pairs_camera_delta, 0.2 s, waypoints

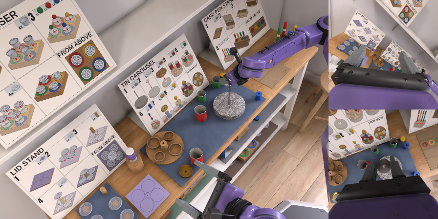R 268 -133 1270, -25 10 96, 81 -53 26, 39. L 67 184 730, -67 -30 68, 44 -89 5, 94. Camera 1173, -15 -60 -79

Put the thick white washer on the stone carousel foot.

R: position x=+14 y=+0 z=+6 rotation rx=-0.4 ry=-1.6 rz=-2.1 grip=-11 | L: position x=-1 y=+0 z=+1 rotation rx=-0.1 ry=-0.2 rz=-0.3
